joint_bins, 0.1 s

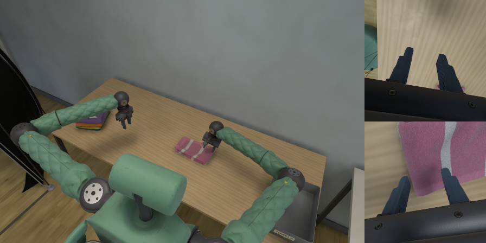R joints 81 21 -94 90 -96 74 -112, 796 85 86, 0 15 -99, -2 99 15, 50. L joints 113 88 -112 118 90 -89 -59, 590 568 241, 0 0 -100, 100 1 0, 38. Torso joints 699. Base. Camera -189 -260 1332, 63 35 -70, 49 -87 1

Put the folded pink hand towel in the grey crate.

126 130 129 128 129 126 126 117 128 128 128 128 128 128 128 89 128 128 128 128
